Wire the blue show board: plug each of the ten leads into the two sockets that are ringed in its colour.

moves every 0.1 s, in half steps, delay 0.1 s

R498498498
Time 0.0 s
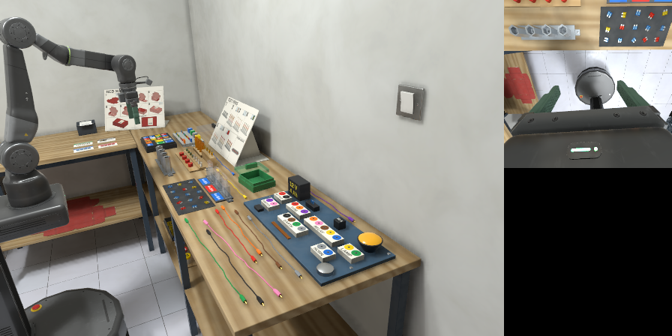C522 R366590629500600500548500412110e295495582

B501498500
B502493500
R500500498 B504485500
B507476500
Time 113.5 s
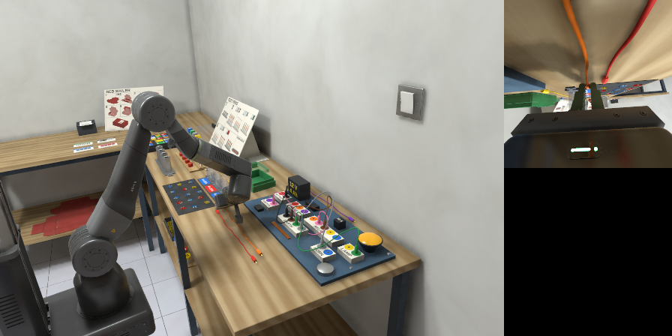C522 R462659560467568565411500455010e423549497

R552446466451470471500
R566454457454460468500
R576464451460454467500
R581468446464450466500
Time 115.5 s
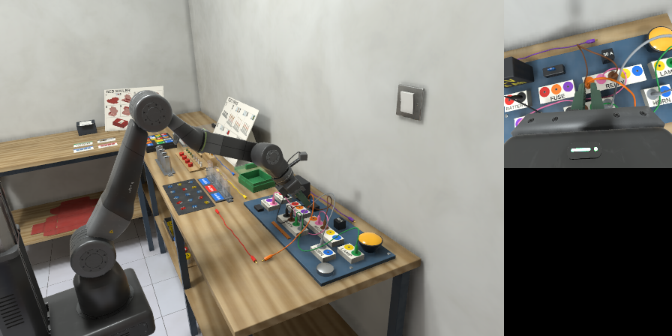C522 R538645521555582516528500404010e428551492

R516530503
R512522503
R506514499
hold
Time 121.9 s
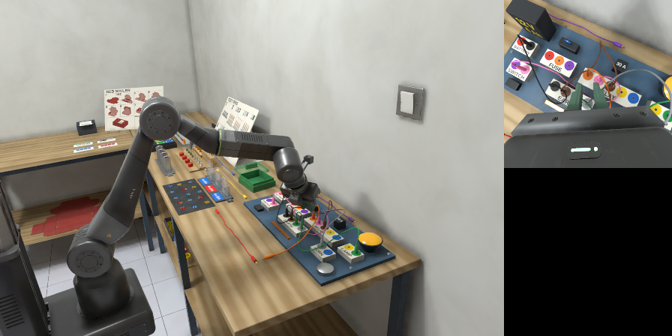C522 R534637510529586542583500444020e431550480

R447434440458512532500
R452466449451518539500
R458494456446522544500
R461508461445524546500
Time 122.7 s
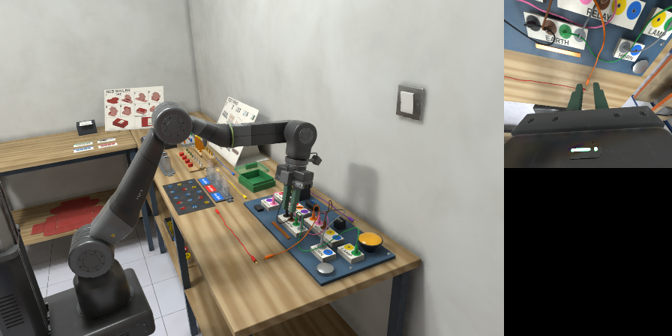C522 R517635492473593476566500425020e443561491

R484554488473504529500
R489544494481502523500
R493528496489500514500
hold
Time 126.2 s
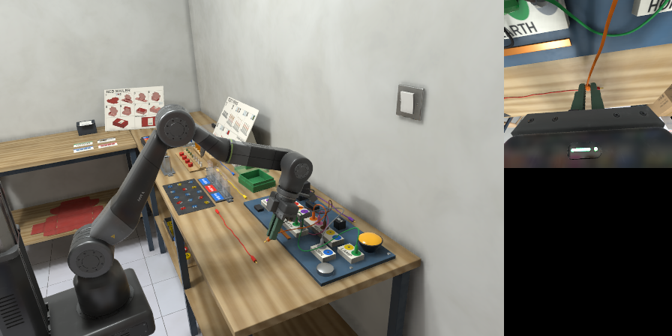C522 R505650493473596489534499406010e434553488

R522446609521512439500
R521448611519512439500
R522450609517512438500
R526454608515512438500
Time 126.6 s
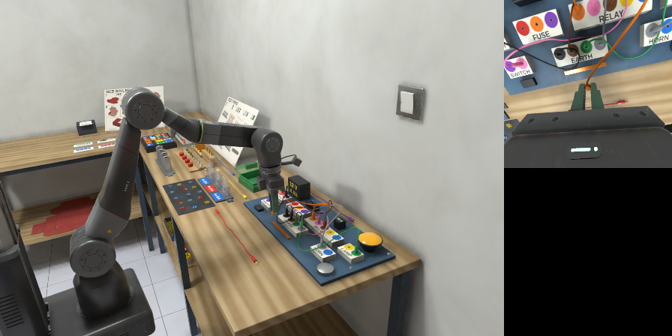C522 R509638516517598504525499403010e416544490

R531462605514512442500
R542488591512510452500
R552514572508508463500
R555538547505504477500
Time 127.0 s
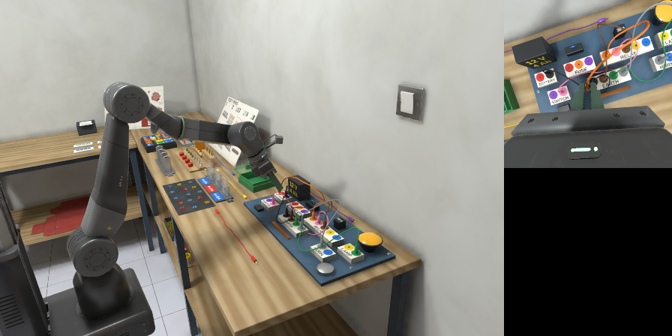C522 R517633536553584509517500401010e413544496

R551548527503500488500
R543550511501500494500
R536548506
R526540502
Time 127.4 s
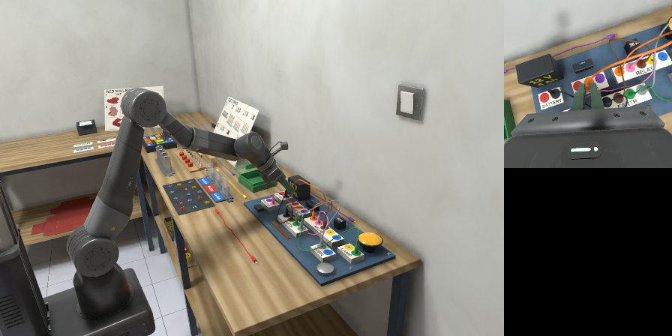C522 R527643542560579510516501401010e422551501

R520534500
R514524501
R510516500
R504506499
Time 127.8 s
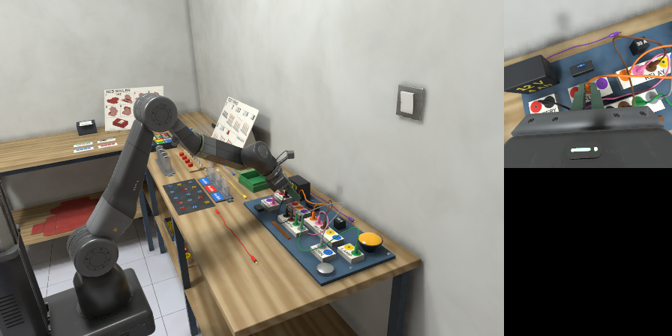C522 R532649543560579510516500401010e427554504

hold
hold
hold
hold
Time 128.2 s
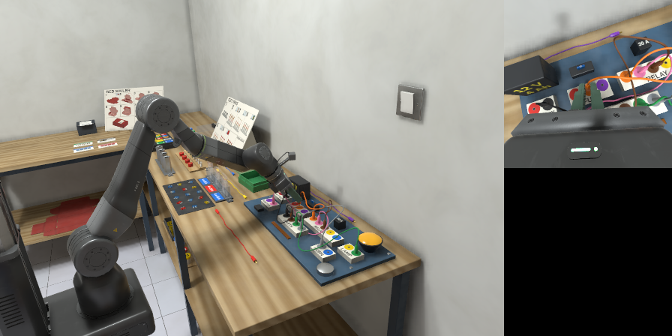C522 R532650543560579510516500401010e427554504

hold
hold
hold
R498502500
R498506500
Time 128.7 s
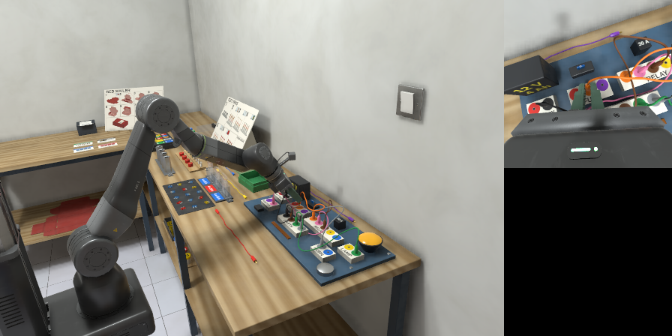C522 R532650543560579510516500401010e427554504

R498510500
R498510498
R500514498
R498524500
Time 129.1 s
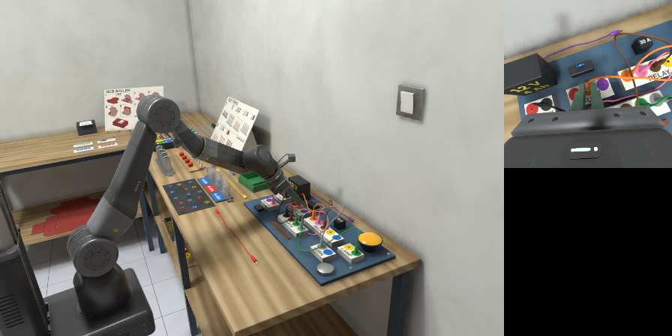C522 R532652543560579510516500401010e428555504

R498528500
R498534500
R498534500
R498526498
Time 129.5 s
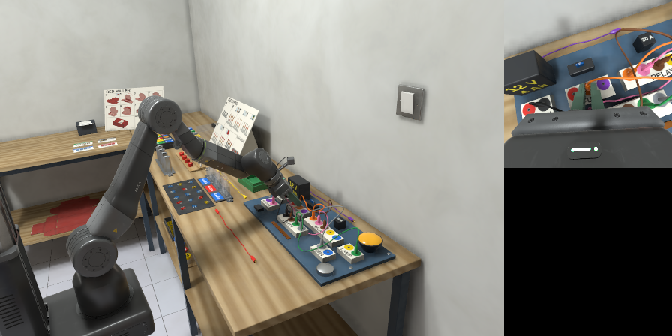C522 R532655543562578510516500401010e429556505

R498512498
R498502500
R498500500
hold
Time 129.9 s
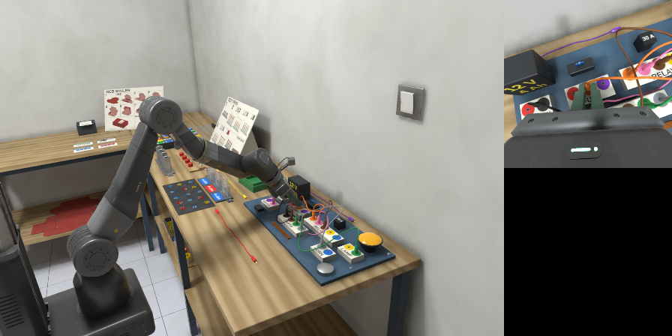C522 R532655543560579510516500401010e429556505

hold
R498500500500500500510
hold
hold
hold
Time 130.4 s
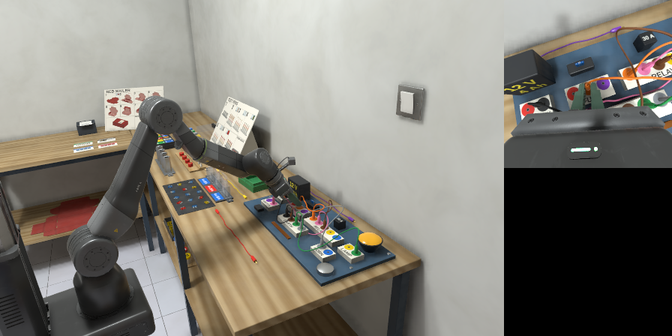C522 R532655543560579510516500401018e429556505

hold
hold
R491486496
R475466495500500502500
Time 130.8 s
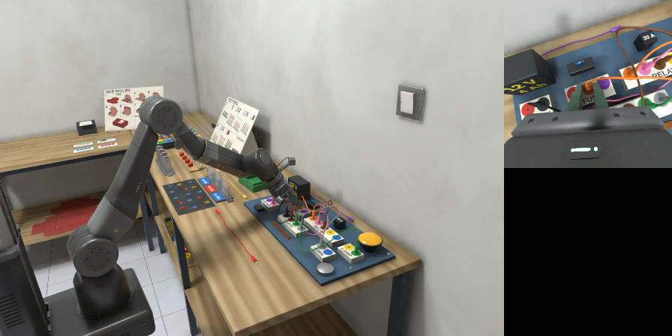C522 R531654542560579510516500401020e428555505

R453438492499500506500
R433412488498500510500
R421402477494492517500
R417408468492480527500
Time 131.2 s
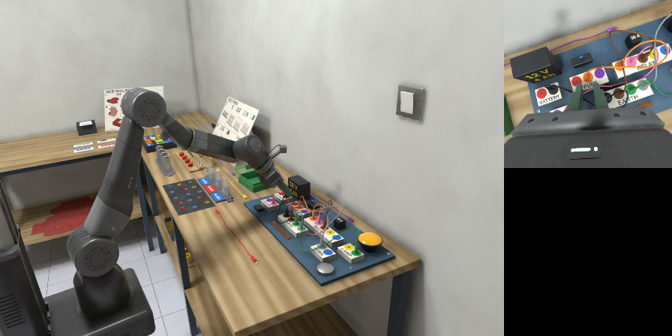C522 R519638540554583509518499402020e415546497

R427434458491464535500
R445468449488448536500
R463496445484438535500
R469508444481436531500
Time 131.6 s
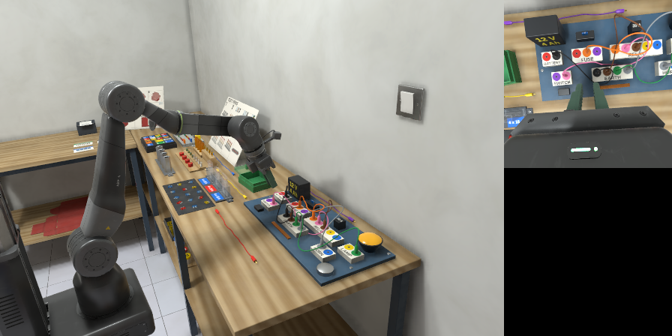C522 R507629530528595515550499413020e409542489

R471512443478436528500
R471514443474436525500
R473514443473436523500
R473514443469436520500
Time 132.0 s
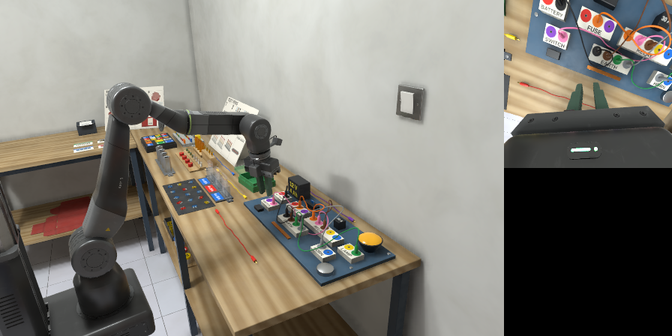C522 R501632518505600506584499446020e415543488

R471514443468436516500
R471514443467436511500
R471512443466436505500
R473512443465436501500
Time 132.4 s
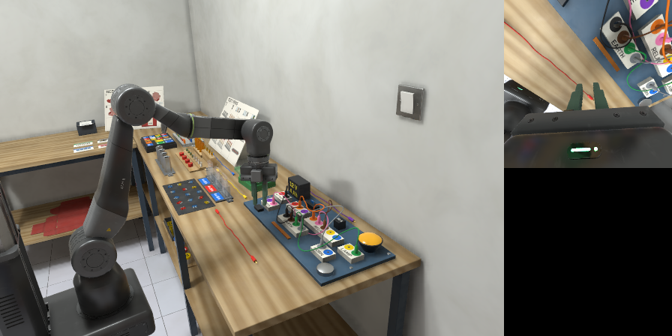C522 R495635506499598482600499491020e414543489

R471514443462436498500
R471518443460438494500
R473528445457446489500
R474542447453460482500
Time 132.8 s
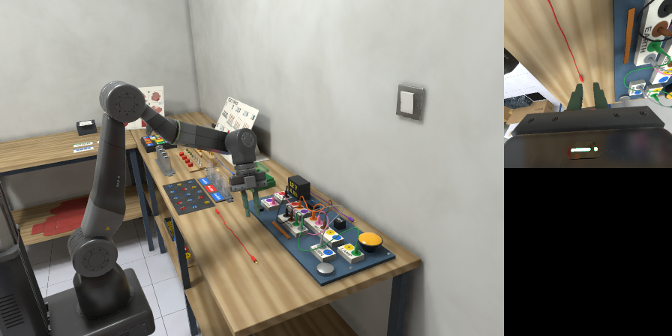C522 R490640494516589457594500535020e408541488

R477554456453472480500
R483554466458484479500
R489546475465494480500
R492536482473498484500
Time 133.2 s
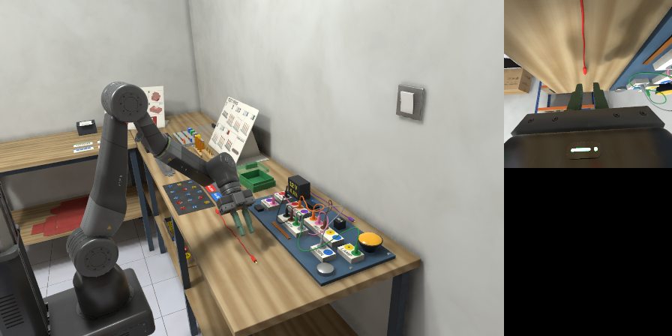C522 R486651486535568436588500548020e411544495

R494522489484500490500
R497510495493500496500
R498500498
hold
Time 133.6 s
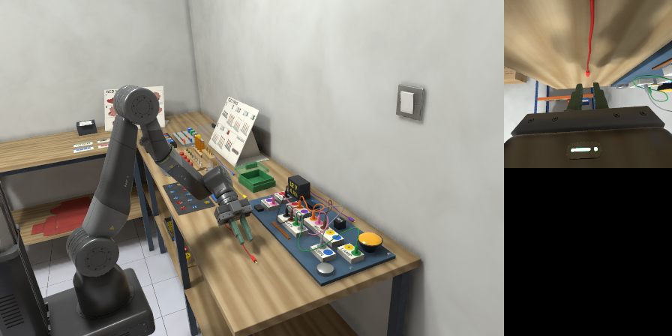C522 R485654485538561431588500548020e415546498

hold
hold
R507514487498504498500
R514530474495508497500
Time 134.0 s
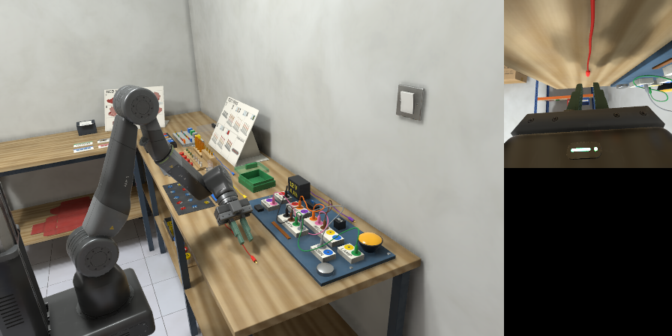C522 R486655484538561430588499547020e416547499

R516536471494508499500
R513528476496506499500
R509522479498504498500
R506520483
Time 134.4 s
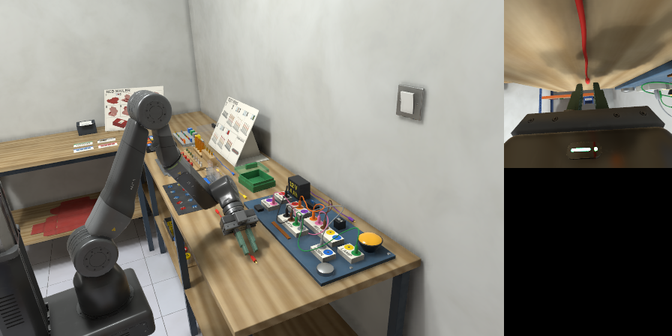C522 R489661479535558426590500543020e424551501

R505514487498502500500
R502510490
R501504494
hold
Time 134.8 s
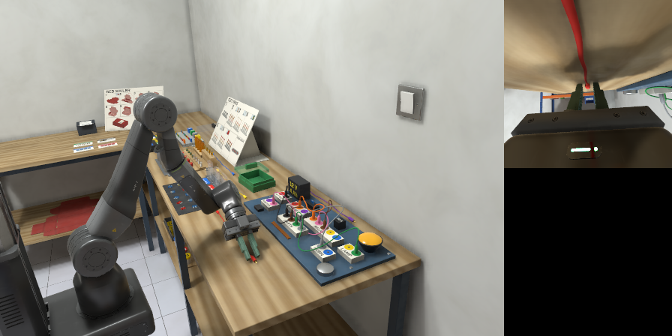C522 R490663477534557426591500542020e426553501

hold
R501504496500500500480
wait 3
R499504496
hold
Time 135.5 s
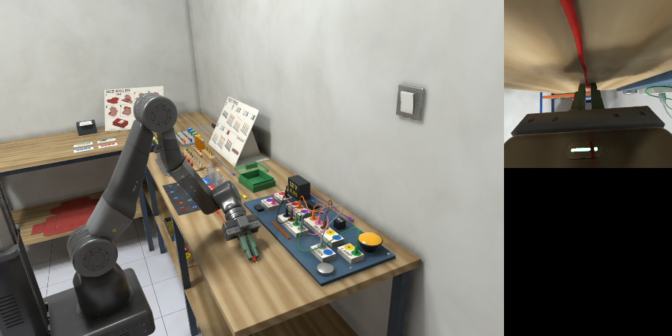C522 R490663477535557425591500542010e427553501

R500494500507502504500
R501476504521504509500
R504456517536512514500
R509444533547522518500
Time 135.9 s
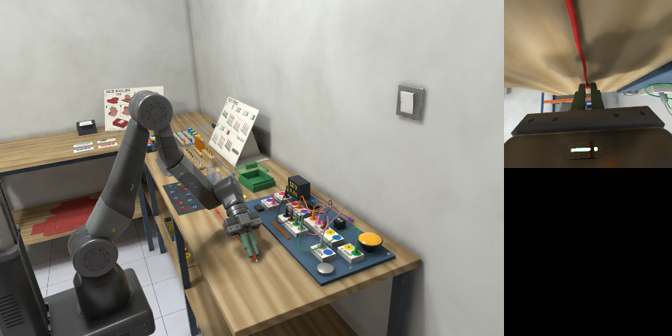C522 R490659479528569433592500538010e421548496

R518446551554532518500
R525454567552540513500
R528462578549546508500
R530466580548550506500
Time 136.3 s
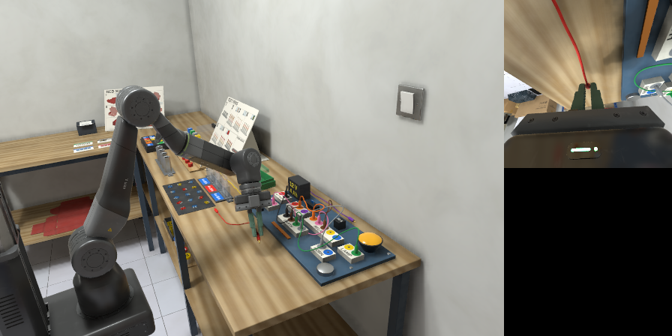C522 R496649492505591459599499511010e419546492

R530468580549552500500
R530468578548552496500
R528468578547550492500
R528468578546550487500
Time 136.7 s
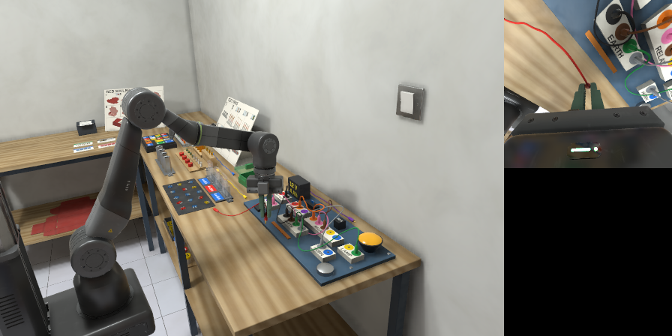C522 R502642509498600493596500473010e422547490

R530468578545552481500
R530468578542552476500
R530468578540550474500
R530472578537550471500
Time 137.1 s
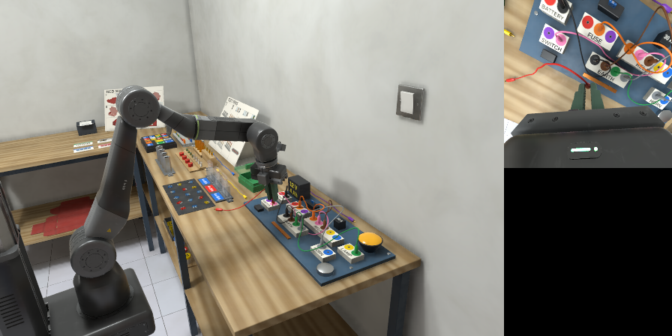C522 R509636526516596521580499440010e417544489

R533482577533548470500
R539494576527544469500
R543516566520534474500
R542538554512520482500
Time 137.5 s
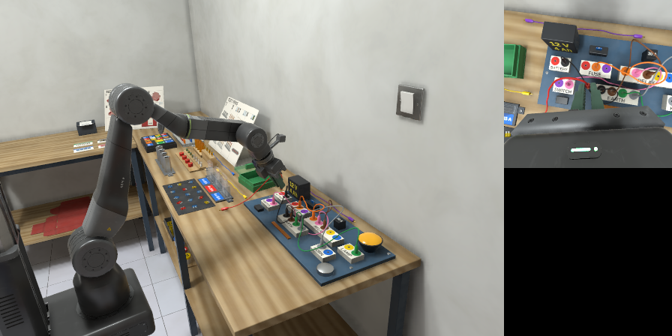C522 R518634541543585530557500418010e415545493

R539550539506510491500
R533552526503504495500
R527546518
R518540512
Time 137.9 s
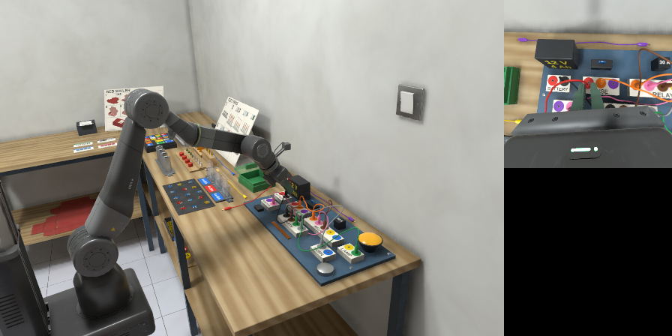C522 R526645548548582530553500415010e423550500

R512532509
R509522506
R505514503
R502504500500502500500
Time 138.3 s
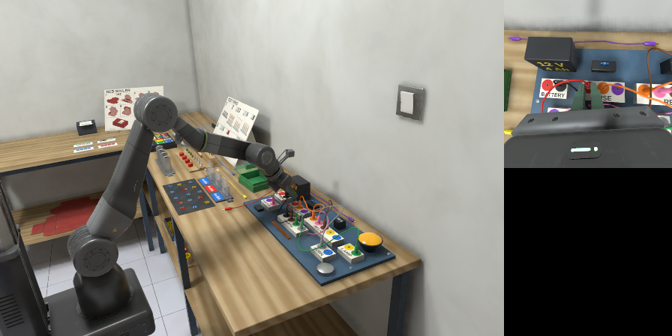C522 R528651550548582530553500415010e427553502

hold
hold
hold
hold
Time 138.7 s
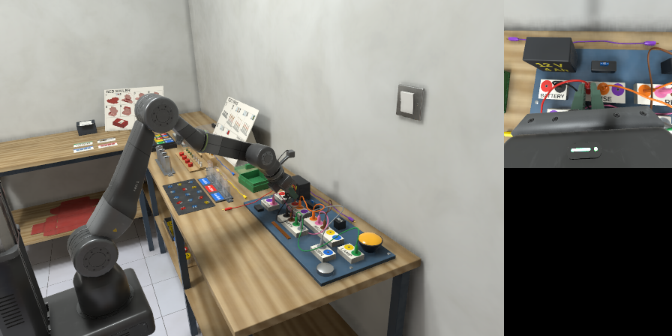C522 R528651550549582530552500415010e427554502

hold
hold
hold
R498504498
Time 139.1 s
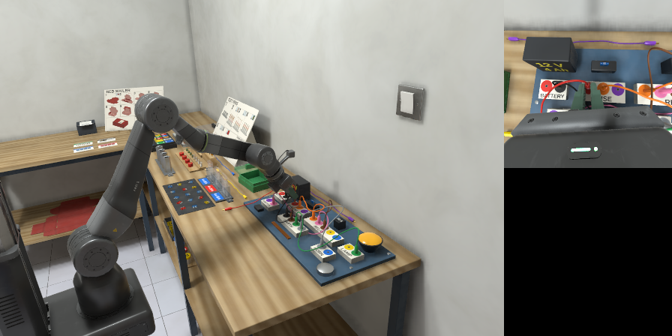C522 R528651550549582530552500415010e427554502

R498508498
R498510500
R498510500
R498514500
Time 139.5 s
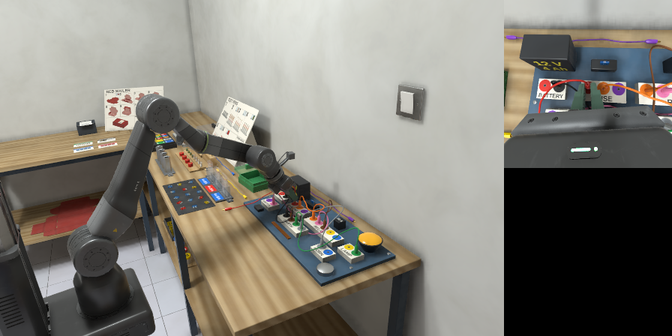C522 R528653550549582530552500415010e427554503

R498522500
R498530500
R498534500
hold
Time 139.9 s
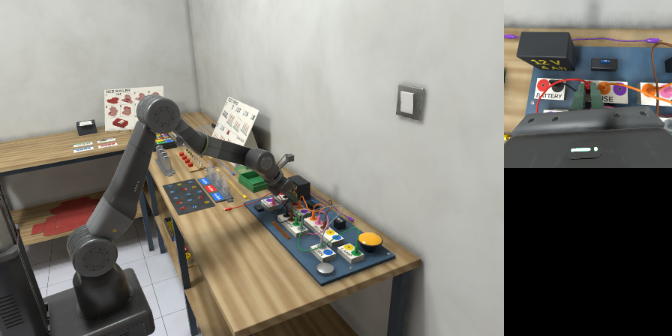C522 R528655550550581531552500415010e429555504

hold
R498512498
R498504498
R498502500
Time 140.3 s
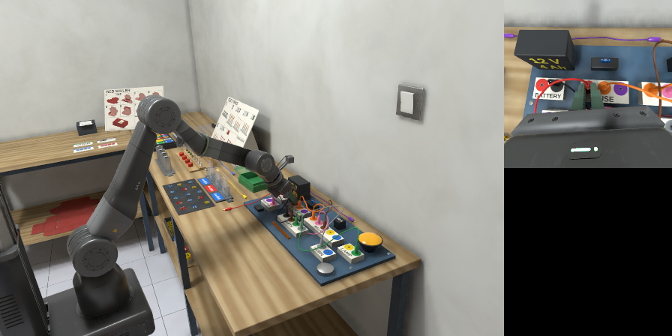C522 R528655550550581530552500415010e428555503

R498500500
hold
hold
R498500500500500500510
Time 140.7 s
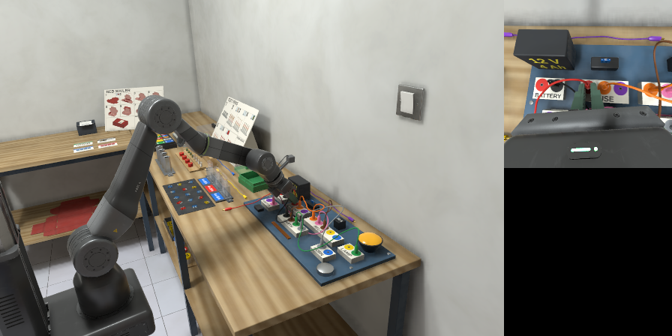C522 R528655550549582530552500415010e428555503

hold
hold
hold
hold
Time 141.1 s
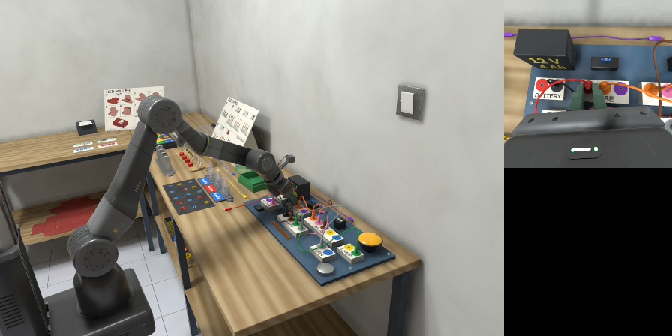C522 R528655550549582530552500415020e428555504

R498498498
hold
R489484494
R478464487500500502500
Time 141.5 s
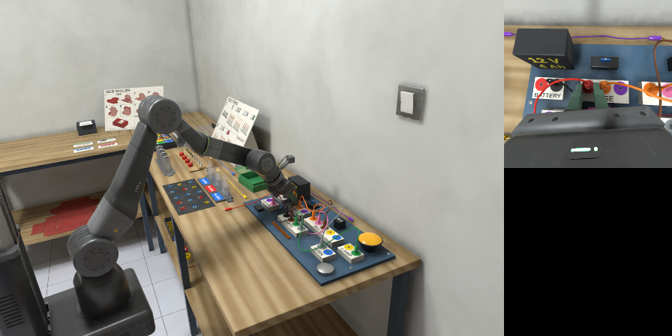C522 R527655549549582530552500415020e428554503

R462438478497500503500
R449420471494500507500
R437410470491502514500
R428412474487506524500
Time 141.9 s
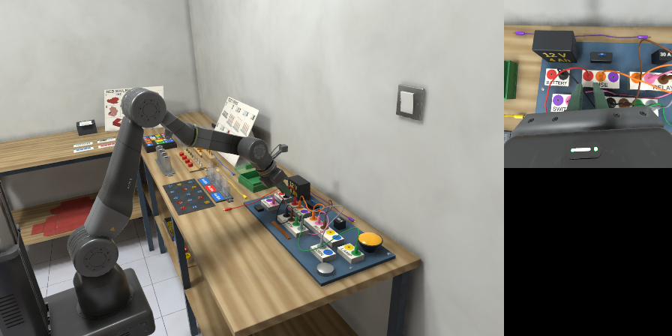C522 R517639544544586527552500414020e416546496

R418436491480512537500
R410468511476518546500
R410498530475524552500
R412516538476526554500
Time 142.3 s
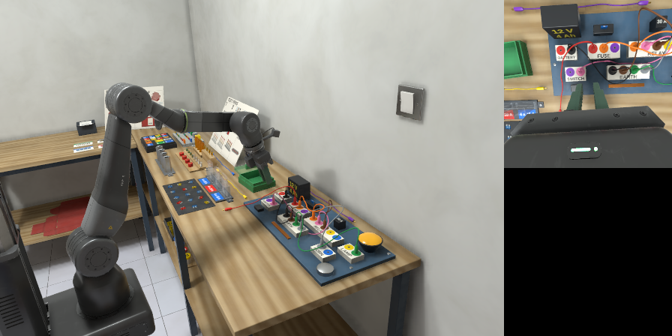C522 R500631545518598509541500409020e412545498

R416528541478526557500
R418534540482526557500
R425544537484524558500
R434552533486518556500
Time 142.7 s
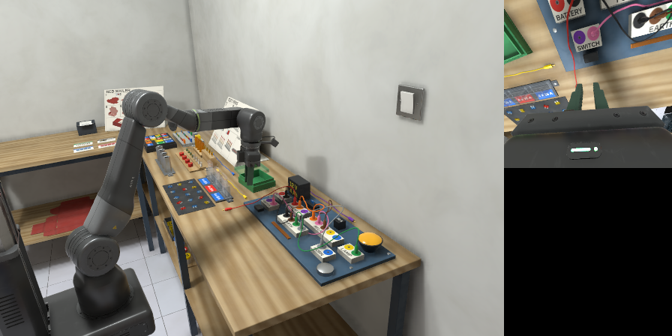C522 R483638554479598495523500403020e420553509

R447560528489512553500
R461560520492508545500
R473552513495504534500
R482538508497502524500
